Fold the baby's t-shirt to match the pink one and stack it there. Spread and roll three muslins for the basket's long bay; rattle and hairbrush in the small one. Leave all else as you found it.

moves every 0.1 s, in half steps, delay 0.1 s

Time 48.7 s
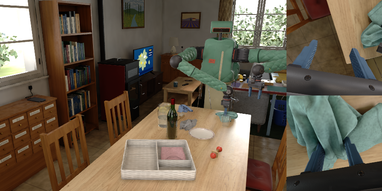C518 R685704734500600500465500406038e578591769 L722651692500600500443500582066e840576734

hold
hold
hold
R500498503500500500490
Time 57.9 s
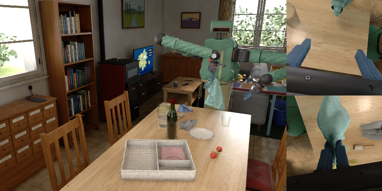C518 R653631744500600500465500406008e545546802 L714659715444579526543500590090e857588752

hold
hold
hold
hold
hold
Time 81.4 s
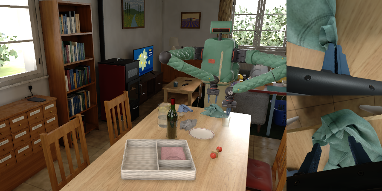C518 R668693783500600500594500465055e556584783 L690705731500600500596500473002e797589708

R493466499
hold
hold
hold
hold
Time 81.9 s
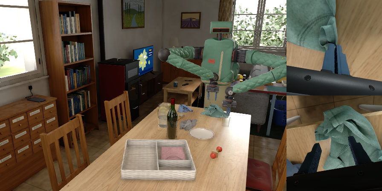C518 R667686782500600500594500465055e554578786 L690705731500600500596500474002e797589708

R492498494500514500500
R486498486500528500497
R482498482500536500500
R482498484500536500500
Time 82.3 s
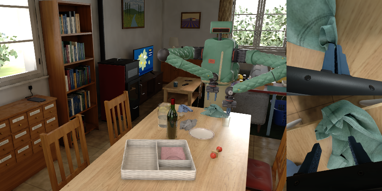C518 R665686780500600500588500453055e552579787 L690705731500600500596500474002e797589708

R483498483500534500500
R483498483500534500500e486508514
R482498482499536501500e483506514
R483498483499534501496e483510514
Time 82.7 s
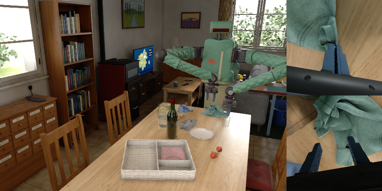C518 R662686776500600501575500434052e548581790 L690705731500600500596500474002e797588708

R483498483500534500500e484514516
R483496483499534499500e483510517
R482496482499536499500e483506517
R483498483500536500500e487510513
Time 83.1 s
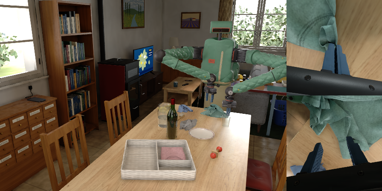C518 R658686771500600500553500415048e545582794 L690705731500600500596500474002e797588708

R483500483500534500500
R483496483500534500497
R483498483500534500500
R483498483499536501500
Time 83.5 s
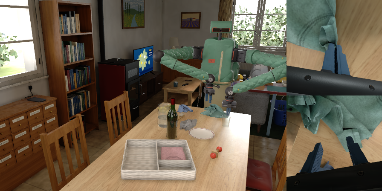C518 R654686767500600500529500404047e542584797 L690705731500600500596500474002e797588708

R483498483499536501500
R483498483500534500497
R483498483500534500500
R482498482500536500500e489508511
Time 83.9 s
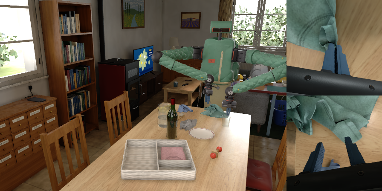C518 R651686764500600500506500400042e539586799 L690705731500600500596500474002e797588708

R483498483499534499500e494504508
R483496483499534499500e493508510
R483496483500534500500
R482498482500536500497
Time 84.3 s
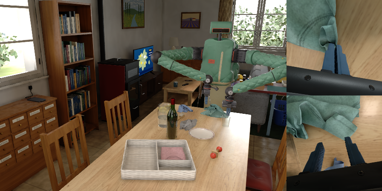C518 R647686759500600500480500402042e537586801 L690705731500600500596500473002e797589708

R483510480500536500500
R486518477500534500500
R487524476499534501500
R487524476499536501500
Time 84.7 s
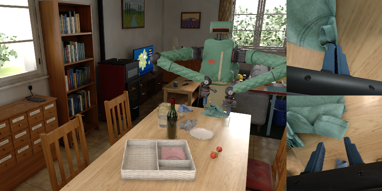C518 R644689754500600500452500412039e536590803 L690705731500600500596500474002e797589708

R487524476500536500500e503524497
R486524475500536500500e504520496
R486522475499536499500
R487522476499534499500
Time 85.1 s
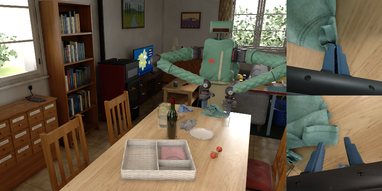C518 R641694748500600500430500428039e537594802 L690705731500600500596500474002e797588708

R493514487499520501500
R497502497499508501500
hold
hold
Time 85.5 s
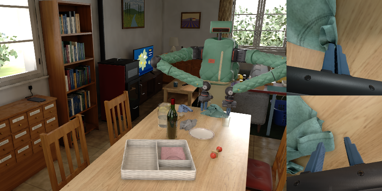C518 R639697745500600500422500438039e537597803 L690705731500600500596500474002e797588708

R507532501500500500495
R514562500
R513558501
R504530501e513522490
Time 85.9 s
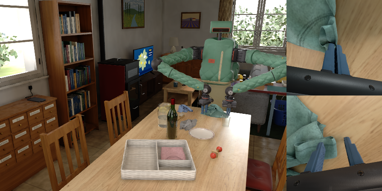C518 R641706745500600500421500438039e539602801 L690705731500600500596500474002e797588708

R500518503e506510494
R499514504
R499510504
R500504503500500500495
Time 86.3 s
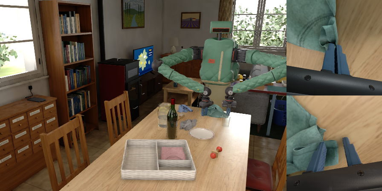C518 R642710745500600500422500438034e540605800 L690705731500600500596500473002e797588708

hold
R501504504500500500495
hold
R503504506499500501495
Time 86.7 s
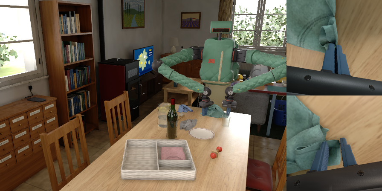C518 R642710745501600500422501438024e540605800 L690705731500600500596500474002e797588708

R504504507
R504504507499500501495
R504504507
R501504507501500501496
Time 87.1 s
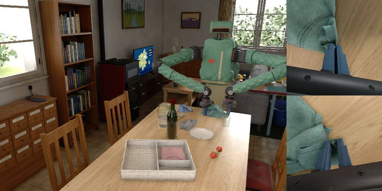C518 R643710746500600499422500438014e540605800 L690705731500600500596500474002e797588708

R503504508
R503504506500500500497
R504504507
R501504507500500500495
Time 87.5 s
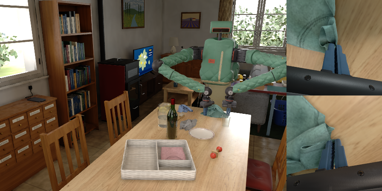C518 R644710746500600500422500438004e540606800 L690705731500600500596500474002e797588708

R503504508
R504504507
hold
hold
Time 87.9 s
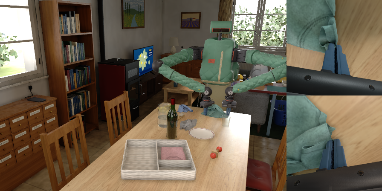C518 R645710747500600500422500438002e541606799 L690705731500600500596500474002e797588708

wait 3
R497494508500488500500 L500494500
R494482511500474500500 L500492500
R493476510500468500500 L501492501
R492472508500468500500e499474499 L501492501
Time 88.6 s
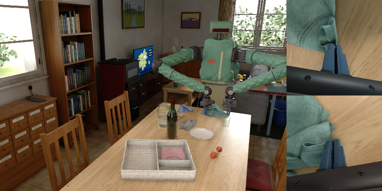C518 R644708748500600500428500431002e540604800 L690704731500600500596500474002e797588708

R493472510500470500500e500472497 L503490500
R494470508499470501500 L503490500
R492472508500470500500 L503492500
R492474508501470501500 L501492501500502500500
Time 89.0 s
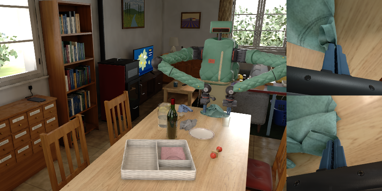C518 R643703749500600500445500416002e539598800 L690703730500600500596500473002e799587709

R492480508500468500500 L500492500500504500500
R489488508500466500500 L501492499500508500500
R486492508500468500500 L501492499500510500500
R486490508500468500500 L501490499500510500500
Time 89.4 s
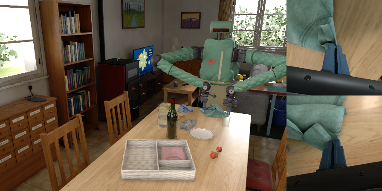C518 R641699750500600500467500406002e537594802 L691702730500600500596500470002e799586709

R487490507500466500500e497486503 L501490499500510500500
R489492508500466500500e499486501 L501490499500510500500
R489492508500466500500e497486503 L501490499500510500500
R487490507500466500500 L501490499500510500500
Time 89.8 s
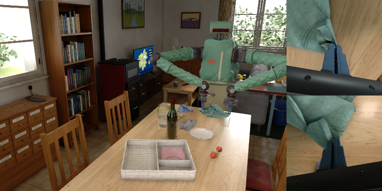C518 R638698752500600500490500400002e536590803 L691700729500600500593500464002e800585710

R486490508500466500500 L501492499500510500500
R487492510500466500500 L501492499500510500500
R487492507500468500500 L501490499500510500500
R487490507499468501500 L501490499500510500500
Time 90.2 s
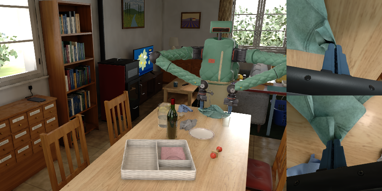C518 R636696753500600500516500401002e534587805 L692699728500600500590500457002e801584710

R487490507499466501500 L501492499499510499500
R489492508500466500500e499486504 L501492499499510499500e504516499
R489494508500466500500e499488501 L501490499500512500500e511524506
R493494507500466500500e499492501 L503490500500512500500e510522504
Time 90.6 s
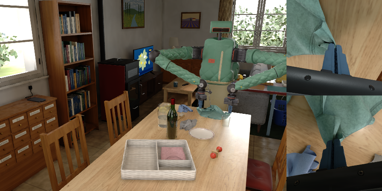C518 R633695754500600500539500408002e533584807 L692697727500600500587500450002e802584710

R494494506500466500500e500492500 L501490499499512501500e503506500
R492496506500466500500 L501492499499512501500
R492496506500466500500 L501492499500512500500
R492496506500464500500 L501492499500512500500
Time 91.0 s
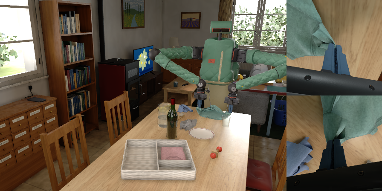C518 R632694755500600500559500419002e533581807 L692696727500600500582500443002e805585711

R492496506500464500500 L501492499500512500500
R492496506500464500500 L503492500500512500500
R493496507500466500500e501490499 L503492500499510499500
R493494507500466500500 L503490500499512499500
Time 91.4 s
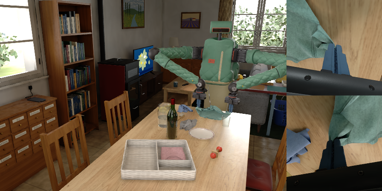C518 R630694756500600500580500440002e532579808 L693695726500600500576500436002e806585712

R493494504500466500500 L503490500500512500500
R493498504500468500500 L503492500500510500500
R496498504500478500500 L500494500500506500500
hold
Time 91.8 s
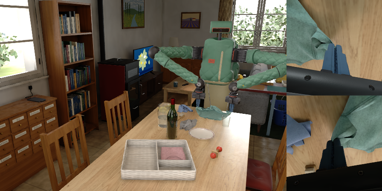C518 R629693756500600500591500459002e532577809 L694694725500600500572500430002e807583712

hold
hold
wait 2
L501496504
hold
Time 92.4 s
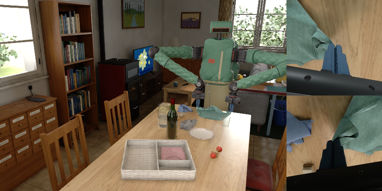C518 R628693756500600500594500465002e532576809 L694693725500600500570500429002e807583712

hold
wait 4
R503506511499488499500 L510506507500508500500
R506514520499474499500 L520514514500514500500
R510516524500468500500 L524516518500516500500
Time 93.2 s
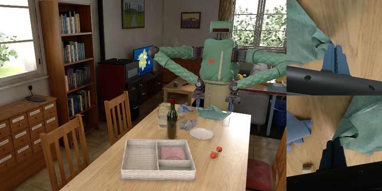C518 R629694757500600500595500468002e532577809 L695694725500600500569500427002e807584713

R510516524500468500500 L524516518500516500500
R510518524500470500500e511508486 L524518516500516500500
R510518527500470500500e513506484 L523516520500514500500e516524504
R517512540500472500500e506504489 L527510535500514500500e524534513
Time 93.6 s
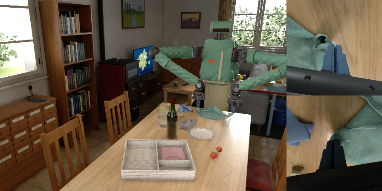C518 R631698761500600500600500491002e533578808 L700698729500600500560500420002e811586714

R524506555500476500500 L530504552500514500500e525526514
R530504564500476500500 L532504561499514499500
R528502565500476500500 L530504564499514499500
R527502564500476500500 L530504561500514500500
